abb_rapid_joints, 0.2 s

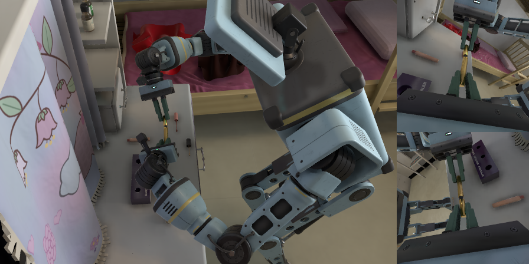R joints 77 48 -43 107 -75 82 -30, 460 -156 857, -17 71 -69, 94 -9 -32, 13. L joints 73 19 -48 94 -81 69 -37, 464 -54 840, -24 -88 -40, -94 11 32, 14. Torso joints 341. Base. Camera 483 800 1805, -10 -67 -73, -99 13 2
T_ROB_R: MoveAbsJ [77.0,48.1,-42.9,107.2,-75.1,81.9,-30.5], vmax, fine, tool0;
T_ROB_R: g_MoveTo 13.3;
T_ROB_L: MoveAbsJ [73.4,19.5,-47.7,94.2,-81.3,68.9,-37.0], vmax, fine, tool0;
T_ROB_L: g_MoveTo 13.6;
Set_torso [340.9];
Set_base [0.0,0.0,0.0];

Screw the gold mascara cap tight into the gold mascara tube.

T_ROB_R: MoveAbsJ [77.1,48.3,-43.1,108.0,-75.5,81.9,-29.5], vmax, fine, tool0;
T_ROB_R: g_MoveTo 0.0;
T_ROB_L: MoveAbsJ [73.3,19.5,-47.5,94.1,-81.3,68.6,-37.1], vmax, fine, tool0;
T_ROB_L: g_MoveTo 0.2;
Set_base [-0.1,0.2,0.0];
